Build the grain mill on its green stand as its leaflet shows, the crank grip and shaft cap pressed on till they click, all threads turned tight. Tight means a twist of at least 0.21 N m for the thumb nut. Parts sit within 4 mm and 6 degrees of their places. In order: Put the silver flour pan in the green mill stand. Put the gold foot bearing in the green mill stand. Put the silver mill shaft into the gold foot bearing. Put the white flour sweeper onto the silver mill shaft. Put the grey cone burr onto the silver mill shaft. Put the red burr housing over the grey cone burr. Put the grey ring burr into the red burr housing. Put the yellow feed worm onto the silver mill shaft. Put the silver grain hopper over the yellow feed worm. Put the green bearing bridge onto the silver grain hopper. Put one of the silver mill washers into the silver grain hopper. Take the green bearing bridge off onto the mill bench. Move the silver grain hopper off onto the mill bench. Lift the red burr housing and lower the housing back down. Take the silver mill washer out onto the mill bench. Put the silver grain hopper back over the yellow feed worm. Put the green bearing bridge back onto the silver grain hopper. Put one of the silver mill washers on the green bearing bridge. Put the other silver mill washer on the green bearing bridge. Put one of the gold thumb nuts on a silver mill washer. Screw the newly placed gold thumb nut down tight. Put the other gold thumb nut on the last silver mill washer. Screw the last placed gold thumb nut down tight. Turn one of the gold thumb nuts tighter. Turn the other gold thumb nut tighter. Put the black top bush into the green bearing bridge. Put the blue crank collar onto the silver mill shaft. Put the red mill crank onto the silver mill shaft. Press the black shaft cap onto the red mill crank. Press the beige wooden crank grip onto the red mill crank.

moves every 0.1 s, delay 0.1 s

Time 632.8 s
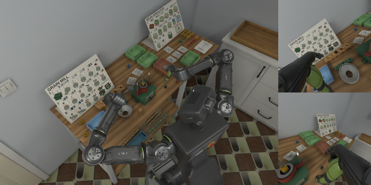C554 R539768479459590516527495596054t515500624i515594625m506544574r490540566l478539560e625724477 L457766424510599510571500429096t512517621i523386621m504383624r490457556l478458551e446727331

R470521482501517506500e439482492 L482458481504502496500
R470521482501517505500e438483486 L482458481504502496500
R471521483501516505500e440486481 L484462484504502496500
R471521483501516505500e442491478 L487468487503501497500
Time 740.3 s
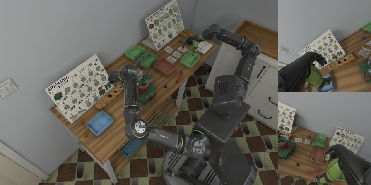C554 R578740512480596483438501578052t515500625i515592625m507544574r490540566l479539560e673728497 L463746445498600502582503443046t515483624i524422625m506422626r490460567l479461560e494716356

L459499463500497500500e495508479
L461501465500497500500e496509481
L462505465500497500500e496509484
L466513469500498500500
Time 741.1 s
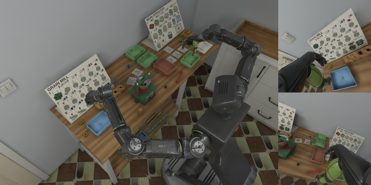C554 R578740512480596483438501578052t515500625i515592625m507544574r490540566l479539560e673728497 L432759418499600500586501449046t515484624i524422625m506422626r490460566l479461560e490727340

L478543479500498500500e497517489
L478543479500498500500e498516490
L478543479e497518493
L477544480500498500500e497518497
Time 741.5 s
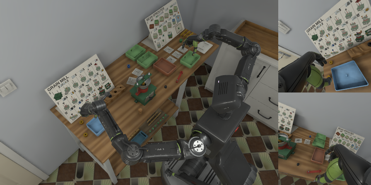C554 R578740512480597483438501578052t515500625i515592625m507544574r490540566l479539560e673728497 L423776410499600500587501451046t515484624i524422625m506422626r490460566l479461560e488735335

L478543480
L478542480500498500500
L479540480
L482534484500499500500
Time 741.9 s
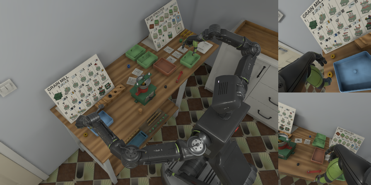C554 R578740512480597483438501578052t515500625i515592625m507544574r490540566l479539560e673728497 L412798400500600499589500454046t515484624i524422625m506422626r490460566l479461560e487743334

L487526488500499500500
L494513493
L498503497
hold
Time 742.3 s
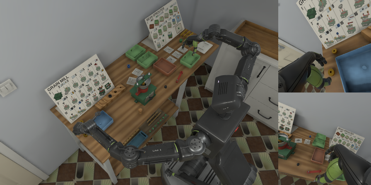C554 R578740512480597483438501578052t515500625i515592625m507544574r490540566l479539560e673728497 L407808395500600499589499454046t515484624i524422625m506422626r490460566l479461560e487749336

hold
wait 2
L502498501
hold
hold
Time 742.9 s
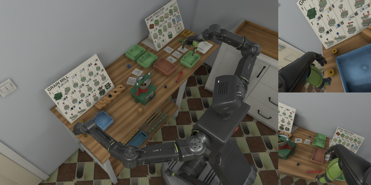C554 R578740512480597483438501578052t515500625i515592625m507544574r490540566l479539560e673728497 L407808395500600499589500455046t515484624i524422625m506422626r490460566l479461560e487749336

hold
L500505500
L500511500
L501515500
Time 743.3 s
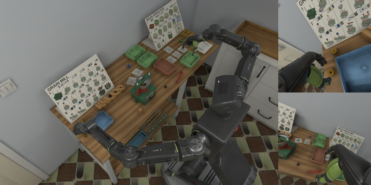C554 R578740512480597483438501578052t515500625i515592625m507544574r490540566l479539560e673728497 L407808396500600499589500455046t515484624i524422625m506422626r490460566l479461560e487750336

L500515499
L500512499
L501509500
L501507500
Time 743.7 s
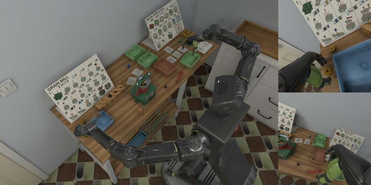C554 R578740512480597483438501578052t515500625i515592625m507544574r490540566l479539560e673728497 L407815396500600499589499455046t515484624i524422625m506422626r490460566l479461560e486753337

L501506500
L501503500
hold
hold
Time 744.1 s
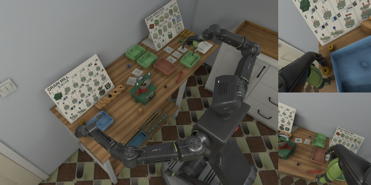C554 R578740512480597483438501578052t515500625i515592625m507544574r490540566l479539560e673728497 L407818396500600499589499454046t515484624i524422625m506422626r490460566l479461560e486754338

L501498499t500495500i500505500m500505500
L501498498
Li500505500m500505500
Lt500496500i500505500m500505500
Li500504500m500505500
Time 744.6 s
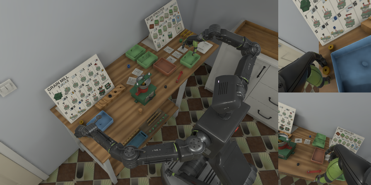C554 R578740512480597483438501578052t515500625i515592625m507544574r490540566l479539560e673728497 L407818395500600499589500455037t515479624i523427625m506427626r490460566l479461560e486754337

Lt500497500i500504500m500505500
Lt500496500i500504500m500505500
Lt500496500i500504500m500505500
Lt500496500i500505500m500506500
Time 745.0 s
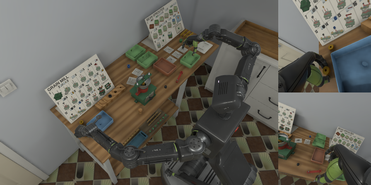C554 R578740512480597483438501578052t515500625i515592625m507544574r490540566l479539560e673728497 L407818396500600499589500455029t515476624i523432625m506433626r490460566l479461560e486754337

Lt500496500i500505500m500506500
Lt500496499i500501500m500502499
Lt501488497i499504498m500504497r500499498l500500498
Lt502481494i499507497m500507496r500500497
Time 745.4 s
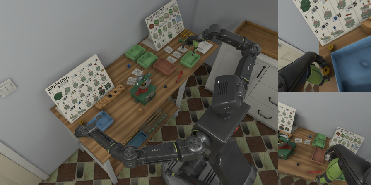C554 R578740512480597483438501578052t515500625i515592625m507544574r490540566l479539560e673728497 L407818396500600499589500455022t515474625i524436626m506438626r490460566l479461560e486754337

Lt502480494i499509497m500509496r500500497l501500497
Li499510497m500509496r500500497
Lr500500497l501499498
L501497500r500500497l501500498e500496501
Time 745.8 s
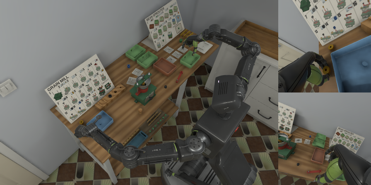C554 R578740512480597483438501578052t515500625i515592625m507544574r490540566l479539560e673728497 L407818395500600499589500455020t515471624i524435625m506438625r490460562l479461557e486754337

L501492500r500500497l500500498
L501484500
L502473499r500499497l500500498
L502462499
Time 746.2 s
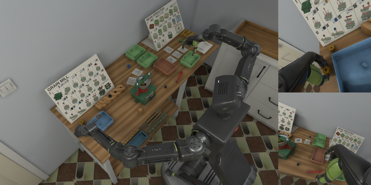C554 R578740512480597483438501578052t515500625i515592625m507544574r490540566l479539560e673728497 L407815396500600499589500455020t515471624i524436625m507438625r491460559l479460554e486752337

L501452499i498510497l500499498
L501447499
L501445499r499499499l500499499e502477502
L501445500e502476506
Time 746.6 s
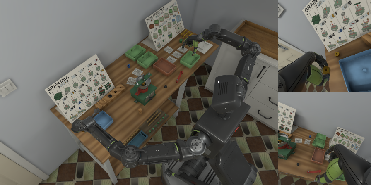C554 R578740512480597483438501578052t515500625i515592625m507544574r490540566l479539560e673728497 L407799396500600500589500455020t515471624i524436625m507438625r491459557l479460552e487745335

L501446500e502479509
L501445499m499509497r500498499l500499499e503478511
L502446500
L505449503
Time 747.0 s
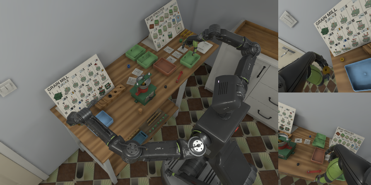C554 R578740512480597483438501578052t515500625i515592625m507544574r490540566l479539560e673728497 L407773395500600500589500455020t515471624i524436625m506438625r490458556l478459551e488735338

L512461509
L521473516
L531486523500499500500
L538496529500498500500
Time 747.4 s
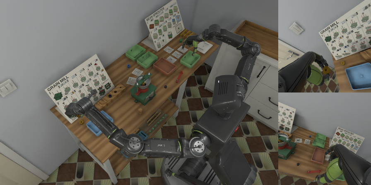C554 R578740512480597483438501578052t515500625i515592625m507544574r490540566l479539560e673728497 L411756400500600500589500455019t515471624i524436625m506438625r490457555l478458551e489728342

L541501532e502494496
L541503533500499500500e502493502
L542503534500499500500e502493506
L542503533500499499500
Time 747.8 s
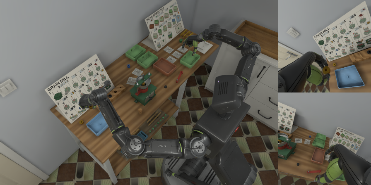C554 R578740512480597483438501578052t515500625i515592625m507544574r490540566l479539560e673727497 L426755412500600500590500456019t515471624i524436625m506438625r490457555l478458551e490725340

L542502533500499499500
L542502533500499499500
L542503533500499500500e503491521
L542503533500499500500e504490524
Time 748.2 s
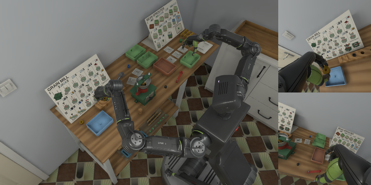C554 R578740512480597483438501578052t515500625i515592625m507544574r490540566l479539560e673727497 L446757429500600500591500458019t515471624i524436625m506438625r490457555l478458551e491723345

L541502532e505491526
L541502533500499499500e506492529
L541503533500498499500e508492532
L542503533
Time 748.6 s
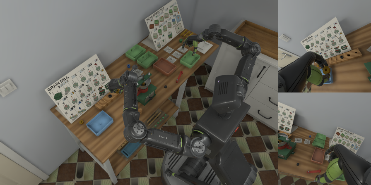C554 R578740512480597483438501578052t515500625i515592625m507544574r490540566l479539560e673728497 L462759442500600500591500459019t515471624i524436625m506438625r490457555l478458551e493719357

L541503532500499500500
L540503532
L537504529501499500500e514495533
L532504524501499500500
